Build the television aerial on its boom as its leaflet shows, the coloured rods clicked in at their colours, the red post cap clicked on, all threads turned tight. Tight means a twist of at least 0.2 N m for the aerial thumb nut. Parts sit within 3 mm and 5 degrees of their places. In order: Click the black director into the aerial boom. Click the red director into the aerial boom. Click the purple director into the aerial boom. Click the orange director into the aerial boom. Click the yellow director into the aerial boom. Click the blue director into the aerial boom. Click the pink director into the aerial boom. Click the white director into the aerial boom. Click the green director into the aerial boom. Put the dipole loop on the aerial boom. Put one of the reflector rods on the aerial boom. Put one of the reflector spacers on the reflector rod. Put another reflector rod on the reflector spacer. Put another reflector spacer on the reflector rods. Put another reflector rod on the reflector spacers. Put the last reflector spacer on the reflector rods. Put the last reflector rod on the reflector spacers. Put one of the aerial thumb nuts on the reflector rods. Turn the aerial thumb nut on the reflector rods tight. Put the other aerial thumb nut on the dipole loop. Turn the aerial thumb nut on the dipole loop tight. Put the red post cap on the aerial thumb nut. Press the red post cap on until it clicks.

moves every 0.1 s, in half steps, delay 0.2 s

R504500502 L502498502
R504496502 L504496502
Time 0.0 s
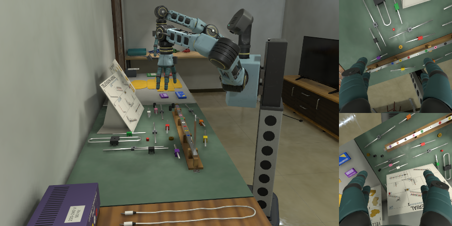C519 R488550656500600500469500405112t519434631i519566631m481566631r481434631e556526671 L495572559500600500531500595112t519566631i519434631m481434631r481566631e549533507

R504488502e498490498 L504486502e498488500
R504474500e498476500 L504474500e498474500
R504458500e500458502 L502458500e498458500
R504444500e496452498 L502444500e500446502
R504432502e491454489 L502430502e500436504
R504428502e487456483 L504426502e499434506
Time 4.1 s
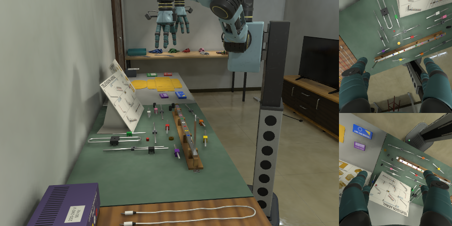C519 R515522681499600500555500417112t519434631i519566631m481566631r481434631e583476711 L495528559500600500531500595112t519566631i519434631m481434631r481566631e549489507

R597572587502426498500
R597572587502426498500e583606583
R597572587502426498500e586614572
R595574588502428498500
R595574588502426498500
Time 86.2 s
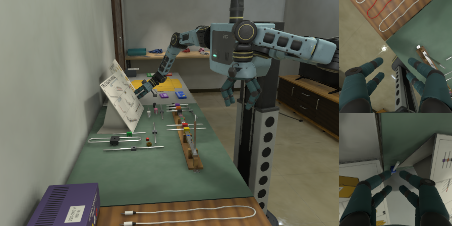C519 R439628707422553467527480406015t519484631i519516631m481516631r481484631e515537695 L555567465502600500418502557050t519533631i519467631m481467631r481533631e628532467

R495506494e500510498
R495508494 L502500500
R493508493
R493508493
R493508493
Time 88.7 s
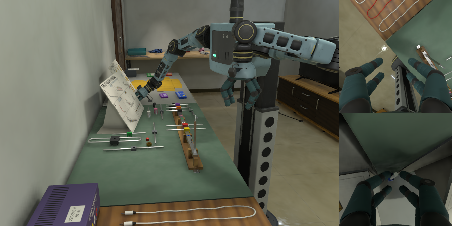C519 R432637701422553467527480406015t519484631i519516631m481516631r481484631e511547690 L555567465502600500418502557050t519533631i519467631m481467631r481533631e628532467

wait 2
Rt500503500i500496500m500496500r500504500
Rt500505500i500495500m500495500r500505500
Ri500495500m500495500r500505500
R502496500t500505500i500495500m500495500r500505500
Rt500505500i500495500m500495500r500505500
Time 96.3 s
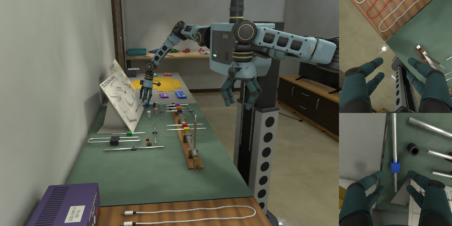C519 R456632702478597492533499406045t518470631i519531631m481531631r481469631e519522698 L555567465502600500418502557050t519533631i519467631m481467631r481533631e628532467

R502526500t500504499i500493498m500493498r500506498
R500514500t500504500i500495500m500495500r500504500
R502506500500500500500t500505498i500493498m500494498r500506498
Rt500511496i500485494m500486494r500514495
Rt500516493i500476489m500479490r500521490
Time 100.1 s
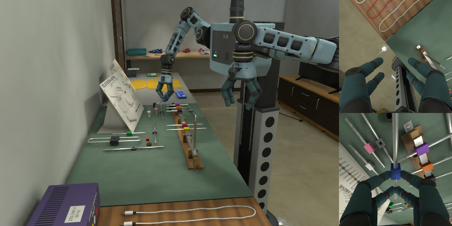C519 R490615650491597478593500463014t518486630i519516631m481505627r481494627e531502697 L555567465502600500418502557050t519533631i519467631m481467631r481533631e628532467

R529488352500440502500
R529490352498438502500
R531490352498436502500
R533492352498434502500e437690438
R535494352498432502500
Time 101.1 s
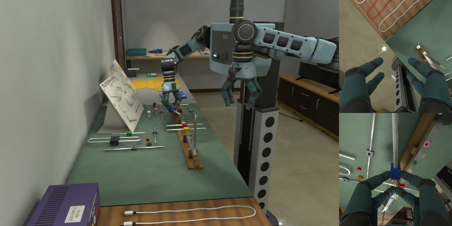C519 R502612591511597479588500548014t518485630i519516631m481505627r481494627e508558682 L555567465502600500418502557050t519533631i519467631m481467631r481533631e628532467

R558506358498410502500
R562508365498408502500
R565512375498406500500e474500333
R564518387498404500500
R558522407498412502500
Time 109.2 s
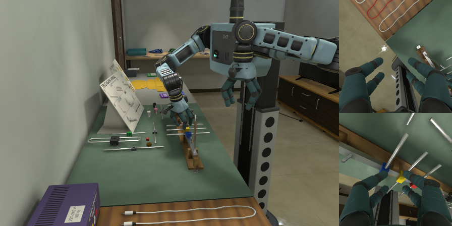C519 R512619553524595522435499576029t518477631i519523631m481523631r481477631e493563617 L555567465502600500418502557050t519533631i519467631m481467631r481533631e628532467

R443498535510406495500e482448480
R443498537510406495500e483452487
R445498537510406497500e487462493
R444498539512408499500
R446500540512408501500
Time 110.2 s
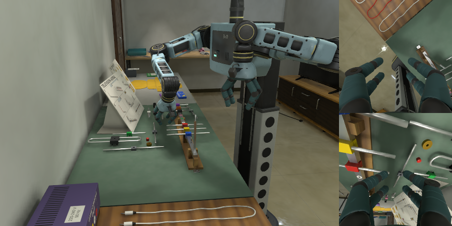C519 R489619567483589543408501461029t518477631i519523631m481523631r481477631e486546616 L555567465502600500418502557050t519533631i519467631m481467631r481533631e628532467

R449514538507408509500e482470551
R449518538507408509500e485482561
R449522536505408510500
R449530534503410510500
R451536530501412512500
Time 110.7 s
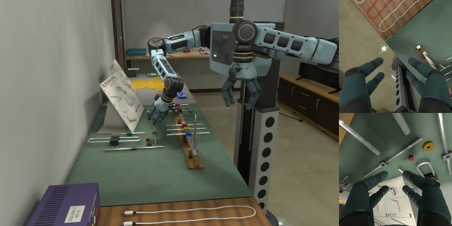C519 R478621574455585528449501414029t518477631i519523631m481523631r481477631e482540624 L555567465502600500418502557050t519533631i519467631m481467631r481533631e628532467

R456540524501426510500
R462542517499444508500
R471538510500466504500
R477532506
R486520503
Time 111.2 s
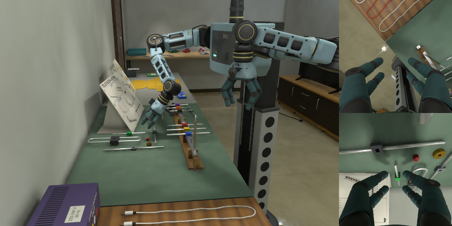C519 R468628578441581500501501400029t518477631i519523631m481523631r481477631e481537636 L555567465502600500418502557050t519533631i519467631m481467631r481533631e628532467

hold
hold
hold
hold
hold
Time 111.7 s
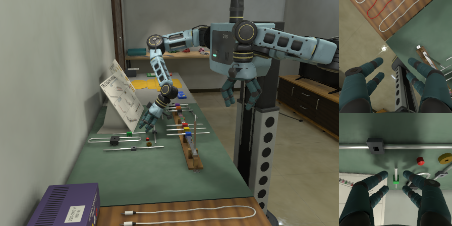C519 R465632579441581496508501400029t518477631i519523631m481523631r481477631e481538637 L555567465502600500418502557050t519533631i519467631m481467631r481533631e628532467

hold
R496506502t500505500i500495500m500496500r500504500
R490512501
R484518499500500502500t500505500m500496500r500504500
R482520498t500505500i500495500m500496500r500504500
R482520498498500502500t500505500m500496500r500504500
R484518501498500502500t500505500i500495500m500496500r500504500
R488514501t500505500i500495500m500496500r500504500
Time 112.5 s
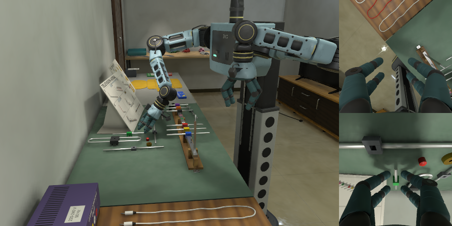C519 R463634578441580496508501400018t518483631i519518631m481519631r481481631e481539636 L555567465502600500418502557050t519533631i519467631m481467631r481533631e628532467

Rt500505500i500495500m500496500r500504500
R498502502t500505500i500495500m500496500r500504500
Rt500503500i500498500m500496500r500504500
Rt500499500i500501500m500496501r500504501
Rm500496500r500504500
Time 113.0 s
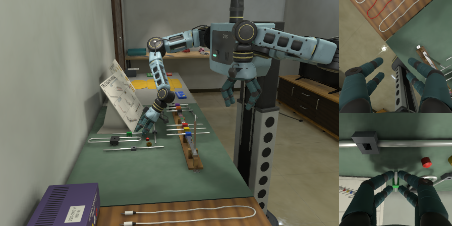C519 R460637578440580495508500400005t518490631i519512631m481513631r481487631e481541636 L555567465502600500418502557050t519533631i519467631m481467631r481533631e628532467

Rm500496500r500505500
Rm500495500r500505500
R502500502t500503499i500496499m500498499r500503499
R510500503t500505500i500494500m500497500r500503500
R520500504t500505500m500497500
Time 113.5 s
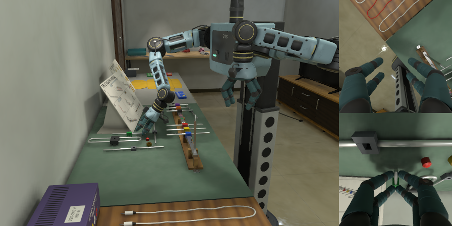C519 R460637578440580495508500400007t518489631i519513631m481508631r481493631e481541636 L555567465502600500418502557050t519533631i519467631m481467631r481533631e628532467

R538498505t500503498i500494497m500494497r500506497
R552498506t501507496i500488494m500488494r500512494
R552500506t501510494i500483491m500484491r500517491
R544500506t500510495i500484492
R528500504m500484491
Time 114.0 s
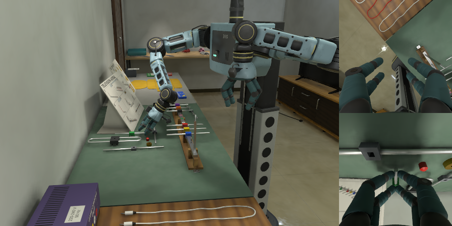C519 R465637578440580495508500400003t518491631i519511631m481506631r481494631e481541635 L555567465502600500418502557050t519533631i519467631m481467631r481533631e628532467

Rm500484492
hold
hold
hold
Rt500505498i500492496m500492496r500509496
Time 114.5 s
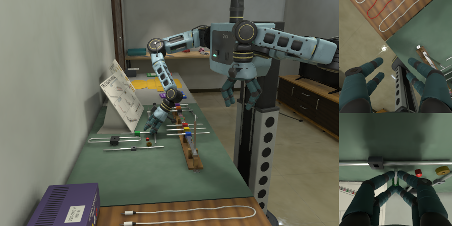C519 R470637579440580495508500400002t518492630i519510631m481506631r481495631e482542635 L555567465502600500418502557050t519533631i519467631m481467631r481533631e628532467

Rt501500500i500501500m500500499r500501500
Rt500498500i500502500m500502500r500498500
Rt500496500i500504500m500504500r500496500
Rt500491500i500508500m500510500r500489500
hold
Ri500503500r500492500
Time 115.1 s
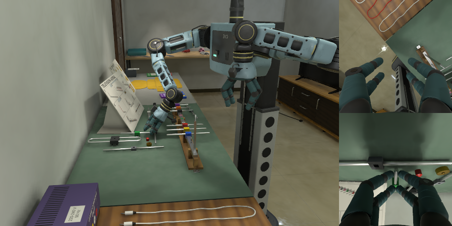C519 R470637579440580495508500400009t519489631i519514631m481509631r481492631e482542635 L555567465502600500418502557050t519533631i519467631m481467631r481533631e628532467

hold
hold
Ri500499500m500501500
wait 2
R506492503t500488500i500512500m500512500r500488500
R514484505t500485500i500515500m500515500r500485500
R521470516500508500500
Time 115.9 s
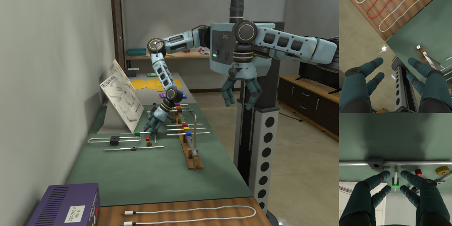C519 R470637579440580495508500400020t519482631i519518631m481518631r481482631e482542635 L555567465502600500418502557050t519533631i519467631m481467631r481533631e628532467

R526458530500520498500
R525454560501536494500
R520458590501550492500
R512464615499560492500
R509470631499564492500e512488595
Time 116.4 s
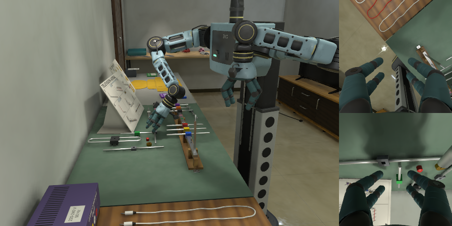C519 R474631583441580500500500400049t519467631i519533631m481532631r481468631e481540637 L555567465502600500418502557050t519533631i519467631m481467631r481533631e628532467

R504476639499566492500
R502480643499564492500
R500484644497562492500
R500486644497562492500e553488627
R500488644497562494500e569496630
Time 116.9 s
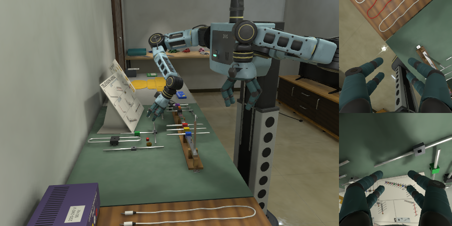C519 R476626607450584521460499408050t519467631i519533631m481533631r481467631e484537656 L555567465502600500418502557050t519533631i519467631m481467631r481533631e628532467

R498488644497562494500
R498490644495560494500
R496492644494560496500
R498494644494562496500
R498498644494564496500
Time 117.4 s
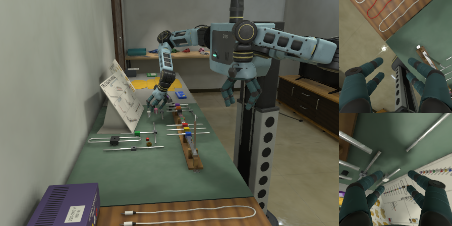C519 R476623635467587536427500432050t519467631i519533631m481533631r481467631e497534680 L555567465502600500418502557050t519533631i519467631m481467631r481533631e628532467

R496504642492566495500
R496512636492566497500
R496526614492560499500
R498536588494550499500
R499540554496534500500
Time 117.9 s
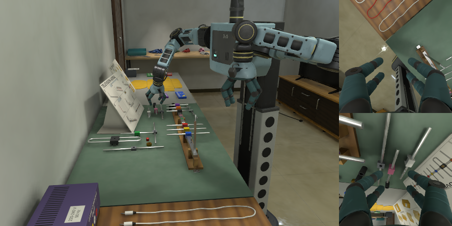C519 R476623663487590541405500469050t519467631i519533631m481533631r481467631e515532696 L555567465502600500418502557050t519533631i519467631m481467631r481533631e628532467

R500534528
R501522510
R502512502
hold
hold
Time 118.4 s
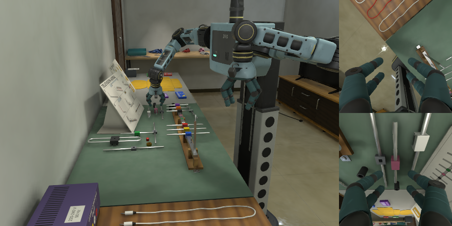C519 R476630675497591541400500492050t519467631i519533631m481533631r481467631e517532697 L555567465502600500418502557050t519533631i519467631m481467631r481533631e628532467

hold
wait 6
R502512498t500512500i500488500m500488500r500512500
R502524498
R502534500t500512500i500488500m500488500r500513500
R502534500t500512500i500487500m500488500r500512500
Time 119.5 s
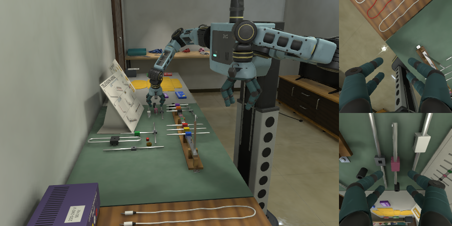C519 R476631675497591541400500492045t519469631i519531631m481531631r481469632e517532696 L555567465502600500418502557050t519533631i519467631m481467631r481533631e628532467

R502524500t500504499i500493498m500494498r500507498
R500514500t500503500i500495500m500496500r500505500
Rt500504499i500494498m500495499r500506498
Rt500510497i500485495m500487496r500514495
Rt500516494i500477490m500479491r500521490
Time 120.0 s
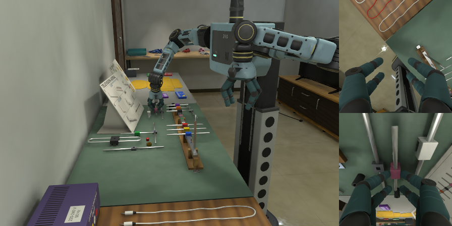C519 R475637674497591541400500492018t519483631i519517631m481516630r481485631e513533694 L555567465502600500418502557050t519533631i519467631m481467631r481533631e628532467

Rt500516493i500476489m500481490r500518490
Rt500517493i500476488r500514492
hold
Rm500486493r500513493
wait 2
R502490500
R502480498500502500500
R505460486500512500500
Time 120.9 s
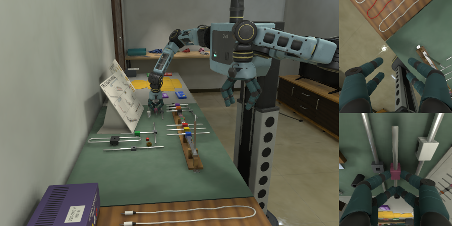C519 R475637675497591541400500492014t519485630i519515631m481506628r481495627e513533694 L555567465502600500418502557050t519533631i519467631m481467631r481533631e628532467

R511446471500524500500
R519434441500542500500
R529432418500558500500
R539436397500570500500
R548442386500578498500
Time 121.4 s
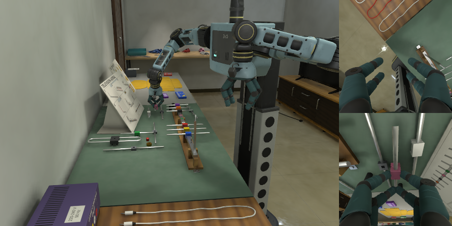C519 R477628669502591540400500506014t519485630i519515631m481506628r481495627e514532695 L555567465502600500418502557050t519533631i519467631m481467631r481533631e628532467

R558450383500582498500
R566456381500586498500
R576462384500586498500
R582468389500588498500
R591476393500588498500
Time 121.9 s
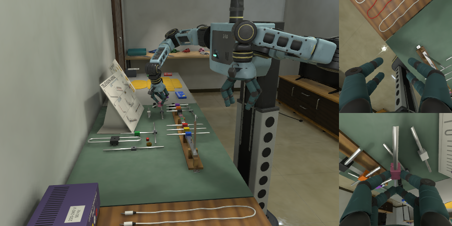C519 R487618647522592534417499556014t519485630i519515631m481506628r481495627e506532690 L555567465502600500418502557050t519533631i519467631m481467631r481533631e628532467

R597482398500586498500
R603492404500584498500
R604502413498582498500
R593518428498572498500
R575532444498560498500
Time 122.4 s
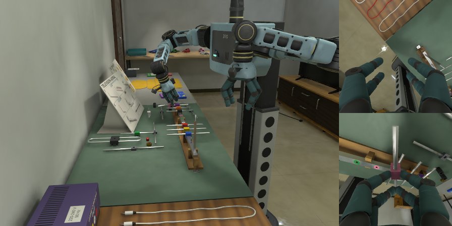C519 R505614626536592517460499592014t519485630i519515631m481506628r481495627e501534685 L555567465502600500418502557050t519533631i519467631m481467631r481533631e628532467

R549538466498540498500
R528534482
R513524493
hold
hold
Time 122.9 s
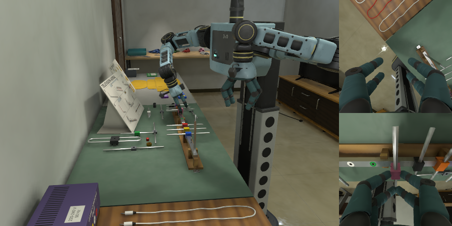C519 R516620616541591504491499600014t519485630i519515631m481506628r481495627e500538683 L555567465502600500418502557050t519533631i519467631m481467631r481533631e628532467

hold
R502500502
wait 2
R502502502500498502500
R500506504
R500510504
R500512504500498500500
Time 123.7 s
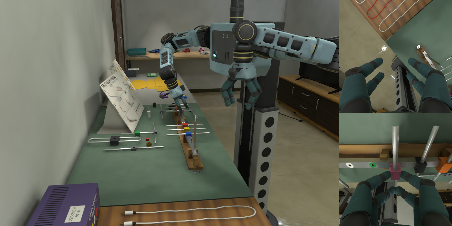C519 R516621616541591504492500600014t519485630i519515631m481506628r481495627e500538683 L555567465502600500418502557050t519533631i519467631m481467631r481533631e628532467

R502514502
R502516502
R502516500
R500516500
R502512500
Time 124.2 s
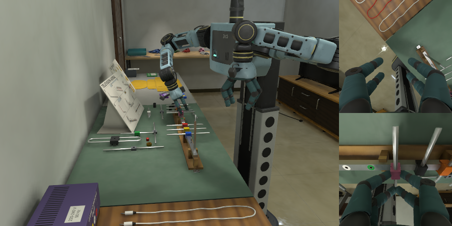C519 R516623617540591504491499600014t519485630i519515631m481506628r481495627e500539683 L555567465502600500418502557050t519533631i519467631m481467631r481533631e628532467

R502508502
hold
hold
R502502502t500512496i500481492m500489495r500510495
R502500502t500504499i500493498m500496499r500503499
Rt500499500i500501500m500501500r500499500
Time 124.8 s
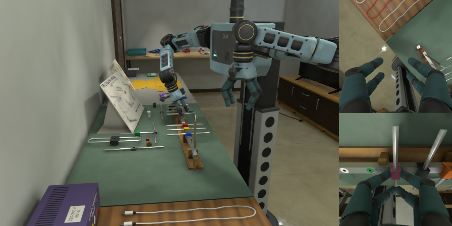C519 R516625616540592504490500600014t519485631i519515631m481506628r481495627e499540682 L555567465502600500418502557050t519533631i519467631m481467631r481533631e628532467

R502498502t500497500i500503500m500503500r500497500
R502492502t500495500i500505500m500505500r500495500
R502484502t500495500i500505500m500509501r500490502
R502478502t500497500i500503500m500510502r500489503
R502476502i500501500m500508502r500491502
R502482502m500505502r500494502
Rm500503501
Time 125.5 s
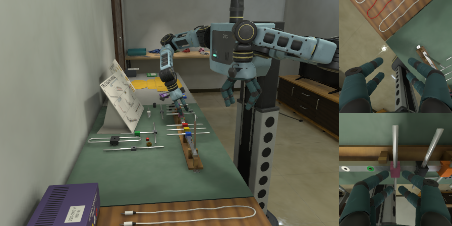C519 R516623617540591504490499600026t519479631i519521631m481515629r481486629e500539683 L555567465502600500418502557050t519533631i519467631m481467631r481533631e628532467

Rr500498501
hold
Rm500501500r500499500
hold
Rt500504500i500495500m500495500r500505500
Rm500495500
Rt500504500i500495500m500495500r500505500
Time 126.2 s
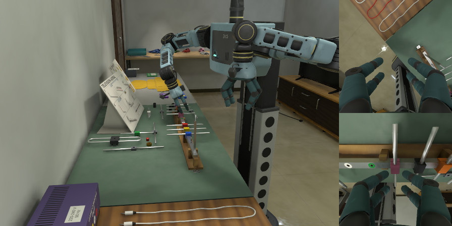C519 R516621617540591504491500600026t519479631i519521631m481520631r481480631e501538683 L555567465502600500418502557050t519533631i519467631m481467631r481533631e628532467

Rt500504500i500495500m500495500r500505500
Rt500504500i500495500m500495500r500505500
Rt500504500i500495500m500495500r500505500
Rt500504500i500495500m500495500r500505500
Rt500504500i500495500m500495500r500505500
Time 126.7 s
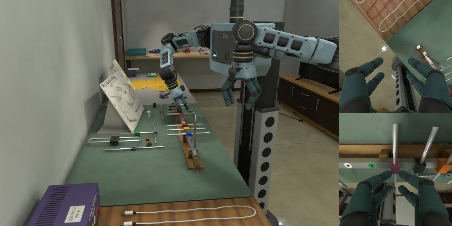C519 R516621617540591504491500600012t519486631i519514631m481513631r481487631e500538683 L555567465502600500418502557050t519533631i519467631m481467631r481533631e628532467

Rt500504500i500495500m500495500r500505500
Rt500504500i500495500m500495500r500505500
Rt500504500i500495500
R502502500t500505501
Rt500503499i500495498m500494498r500506498
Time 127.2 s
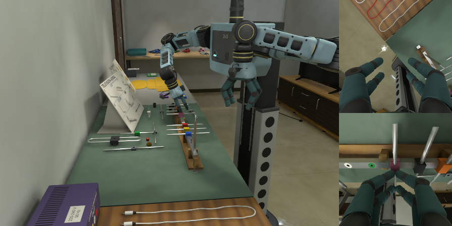C519 R516621617540591504491500600000t519492631i519507631m481507632r481493632e500538683 L555567465502600500418502557050t519533631i519467631m481467631r481533631e628532467

R502504500t500504498i500493497m500492497r500508497
R502504502t500505497i500491496m500490496r500509496
R502510502t500512494i500481490m500480490r500519490
R502516502t500516491i500475484m500474484r500526484
R504520500i500475485m500475485
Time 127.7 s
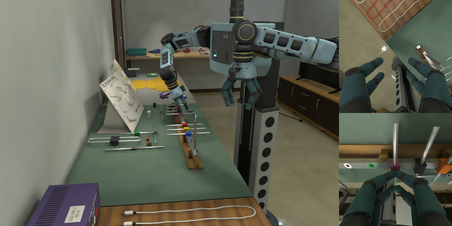C519 R517622617540591504490499600000t519494631i519506631m481506632r481494632e500539683 L555567465502600500418502557050t519533631i519467631m481467631r481533631e628532467

R504524500t500515492
R504524500
Re493504491
hold
hold
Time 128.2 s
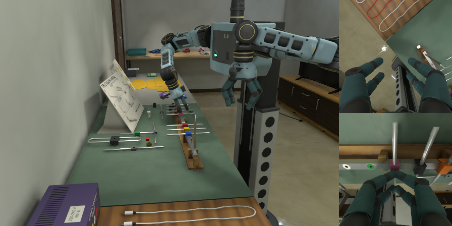C519 R517622617539592505491499600000t519495630i519505630m481505631r481495632e500539683 L555567465502600500418502557050t519533631i519467631m481467631r481533631e628531467

hold
hold
R502514500t500514493i500476487m500476485r500524485
R500504500t500504497i500487493m500488492r500513491
R496486502498502496500t500486501i500510500m500510499r500491499
R488468503498508496500t500474502i500526501m500526500r500475500
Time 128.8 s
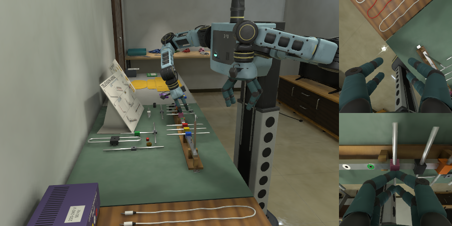C519 R517622617538592505491499600000t519495630i519505630m481505631r481495632e500538683 L555567465502600500418502557050t519533631i519467631m481467631r481533631e628532467

R471454516500528500500t500475502i500527502m500527501r500474501
R453456532500548502500t500484500i500520501
R431470552501568506500
R412486567501580506500
R399500578503588508500
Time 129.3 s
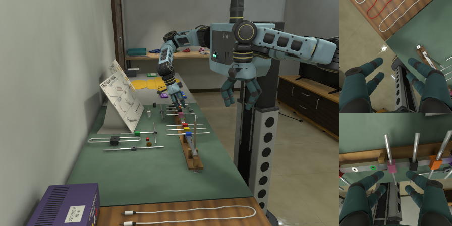C519 R512616619539592498507499600046t519468631i519530631m481531631r481470632e504535687 L555567465502600500418502557050t519533631i519467631m481467631r481533631e628532467

R392510583505590508500
R390516585507590509500
R390520587507590507500
R390526585507590507500
R390530585509590507500
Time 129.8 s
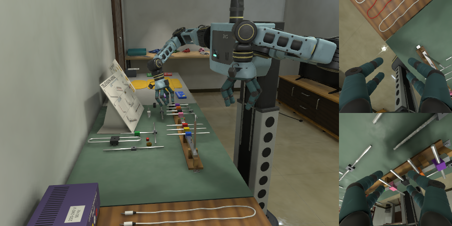C519 R491617634528594481561498579050t519467631i519533631m481533631r481467632e518531697 L555567465502600500418502557050t519533631i519467631m481467631r481533631e628532467

R397538579509588507500
R407544572510586505500
R429554556510574505500
R450558540508558503500
R472552522506538503500
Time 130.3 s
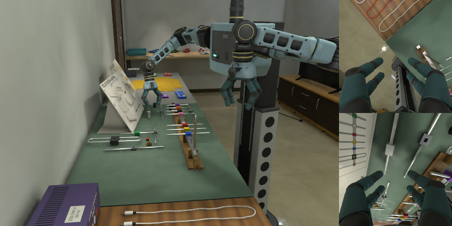C519 R471624649511596474595497530050t519467631i519533631m481533631r481467632e520530698 L555567465502600500418502557050t519533631i519467631m481467631r481533631e628532467

R489542509
R498526504
hold
hold
hold
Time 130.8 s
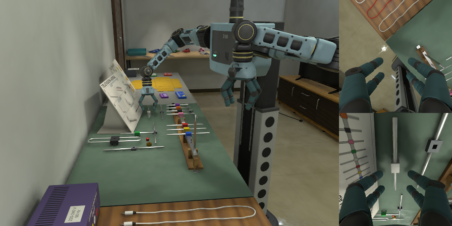C519 R466632653505597475600497509050t519467631i519533631m481533631r481467632e516532696 L555567465502600500418502557050t519533631i519467631m481467631r481533631e628532467

hold
hold
R502500500
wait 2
R502510500500500502500t500512500i500488500m500488500r500512500
R504520500502500504500
R504526502t500512500i500488500m500487500r500513500
R504526502502502504500t500512500i500488500m500488500r500512500
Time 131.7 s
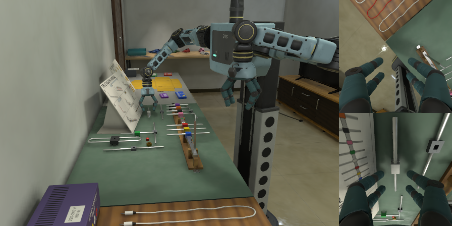C519 R466634653504597475600498509039t519473631i519528631m481528632r481472632e516532696 L555567465502600500418502557050t519533631i519467631m481467631r481533631e628532467

R502518502t500504499i500493498m500493498r500508498
R502512500t500503500i500495500m500495500r500505500
Rt500504499i500493498m500494498r500507498
Rt500511496i500485494m500486494r500514494
Rt500516493i500477489m500479489r500521489
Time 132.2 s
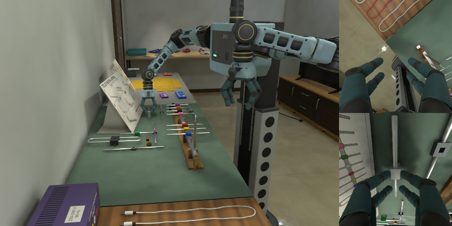C519 R466638654502597476600500508017t519483631i519517631m481515631r481486631e515534695 L555567465502600500418502557050t519533631i519467631m481467631r481533631e628532467

Ri500476489m500482491
Rt500515494i500476489r500514493
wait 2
R502490502
R504480500500498500500
R511460491500486500500
R522444480500472500500
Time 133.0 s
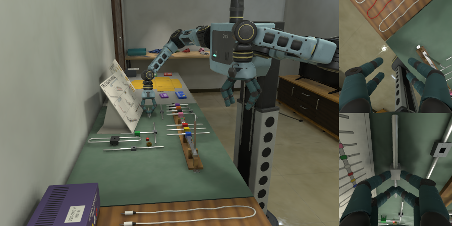C519 R466638653502597476600500509014t519485630i519516631m481506627r481495628e515534695 L555567465502600500418502557050t519533631i519467631m481467631r481533631e628532467

R540432457500454500500
R558428437500442500500
R571434418500434500500
R580442405500430500500
R585452397498428500500
